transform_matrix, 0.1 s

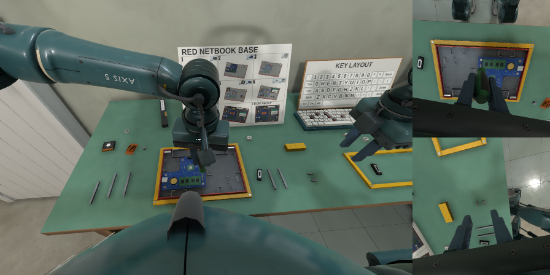R 325 -393 975, 0 0 -100, -100 0 0, 34. L 339 -16 956, 1 0 -100, 19 98 0, 22. Base. Head -5 48. Camera 108 -7 1298, 67 -6 -74, -9 -100 0
right matrix: 0.004 -1.000 0.003 0.325 -1.000 -0.004 0.000 -0.393 0.000 -0.003 -1.000 0.975; gripper: 0.034
left matrix: -0.982 0.190 0.007 0.339 0.190 0.982 0.000 -0.016 -0.007 0.001 -1.000 0.956; gripper: 0.022
base: 0.000 0.000 0.000
head: -0.085 0.837

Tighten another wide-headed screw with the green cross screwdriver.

left matrix: -0.945 -0.327 0.007 0.340 -0.327 0.945 -0.005 -0.015 -0.005 -0.007 -1.000 0.956; gripper: 0.000
